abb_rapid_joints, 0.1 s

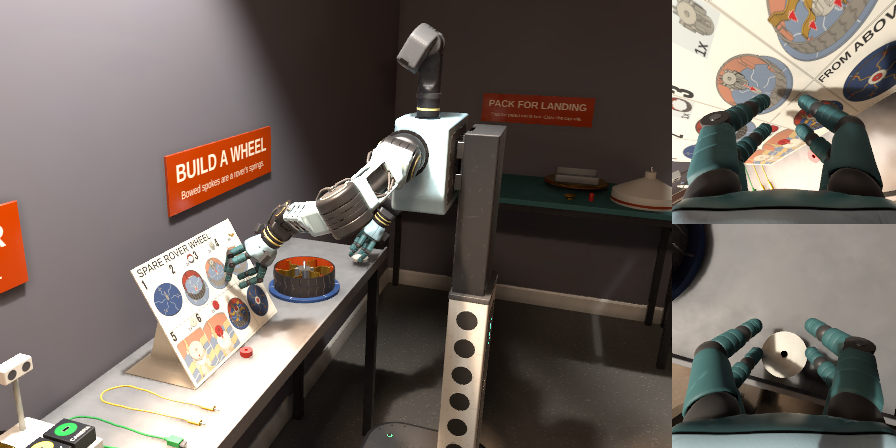R joints 8 83 -69 129 -7 -38 169, 325 -271 41, 54 15 -83, 27 -96 0, 43, tips 19 -30 131, 19 29 131, -19 33 132, -19 -33 132. L joints 15 81 -46 131 19 -61 108, 456 337 166, 64 17 -75, -53 -60 -60, 28, tips 18 22 132, 19 -22 131, -19 -22 131, -19 22 131. Torso joints 795. Base. Camera -266 1591 762, 32 -90 -30, -94 -34 2
T_ROB_R: MoveAbsJ [7.6,82.6,-69.4,129.4,-7.4,-37.7,169.4], vmax, fine, tool0;
T_ROB_R: g_MoveTo 43.3;
T_ROB_R: Set_thumb [18.6,-30.0,131.4];
T_ROB_R: Set_index [18.6,29.5,131.3];
T_ROB_R: Set_middle [-18.6,32.8,131.9];
T_ROB_R: Set_ring [-18.6,-33.1,131.8];
T_ROB_L: MoveAbsJ [15.1,80.7,-45.5,130.8,19.1,-61.2,108.3], vmax, fine, tool0;
T_ROB_L: g_MoveTo 27.9;
T_ROB_L: Set_thumb [18.2,22.2,131.6];
T_ROB_L: Set_index [18.6,-21.9,131.4];
T_ROB_L: Set_middle [-18.6,-22.0,131.3];
T_ROB_L: Set_ring [-18.6,21.7,131.3];
Set_torso [795.3];
Set_base [0.0,0.0,0.0];

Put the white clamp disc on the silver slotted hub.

T_ROB_R: MoveAbsJ [8.5,86.7,-68.3,134.3,-4.2,-38.7,168.5], vmax, fine, tool0;
T_ROB_R: g_MoveTo 43.8;
T_ROB_R: Set_thumb [18.6,-30.3,131.4];
T_ROB_R: Set_index [18.6,29.9,131.4];
T_ROB_R: Set_middle [-18.6,25.9,130.8];
T_ROB_R: Set_ring [-18.6,-26.1,130.7];
T_ROB_L: g_MoveTo 27.8;
T_ROB_L: Set_middle [-18.6,-22.1,131.3];
Set_base [0.0,0.2,0.0];
